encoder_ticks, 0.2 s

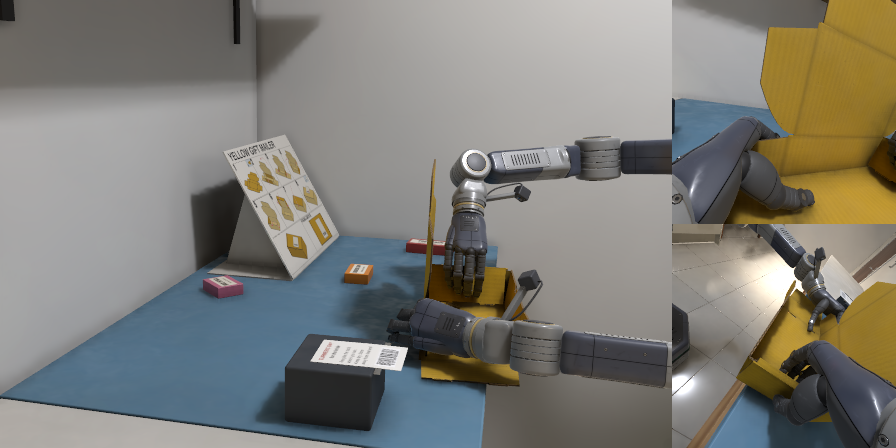R joints 26 83 -89 51 119 -73 -72, 585 -103 854, 0 -1 -100, -2 100 -1, 23, tips 13 30 123, 21 67 125, 4 68 124, -12 67 121, -28 70 109. L joints 40 40 -58 65 107 -28 -26, 665 112 847, 30 -81 -50, -90 -8 -42, 41, tips 26 2 124, 22 -56 127, 7 -53 116, -12 -85 122, -27 -87 109. Torso joints 493. Base. Camera 609 1221 1253, 18 -96 -21, -98 -18 1
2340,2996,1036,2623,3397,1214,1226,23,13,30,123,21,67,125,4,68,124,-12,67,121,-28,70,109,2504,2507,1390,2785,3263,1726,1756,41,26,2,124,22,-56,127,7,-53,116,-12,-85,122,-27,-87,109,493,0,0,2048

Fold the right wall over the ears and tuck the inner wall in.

2339,2994,1022,2609,3413,1214,1207,5,13,53,115,20,53,121,4,61,122,-12,62,120,-28,67,109,2485,2483,1414,2769,3280,1728,1677,26,-10,1,120,21,-55,126,5,-45,111,-13,-85,122,-27,-87,109,492,0,0,2048
